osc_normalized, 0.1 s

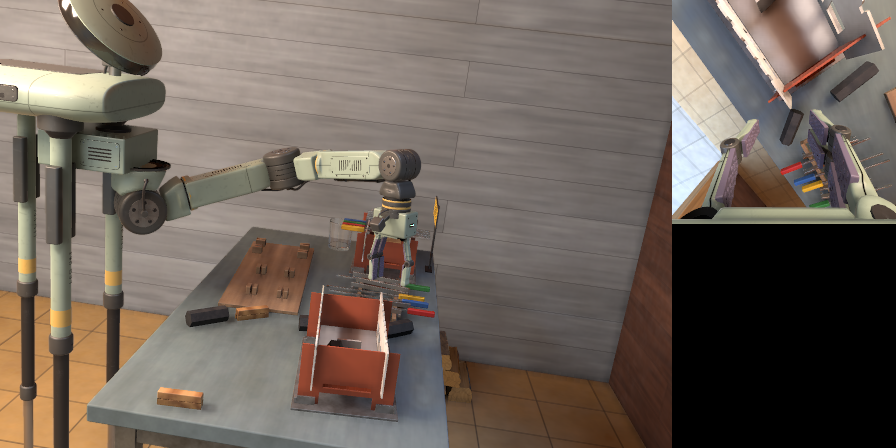R 834 -71 175, 5 -3 -100, -86 50 -6, 62. Base. Camera 815 -1494 659, -8 96 -26, 99 11 11

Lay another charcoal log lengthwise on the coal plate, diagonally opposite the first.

[0.049, 0.123, -0.056, -0.025, -0.015, -0.108, -0.04, 0.000, 0.000, 0.000]
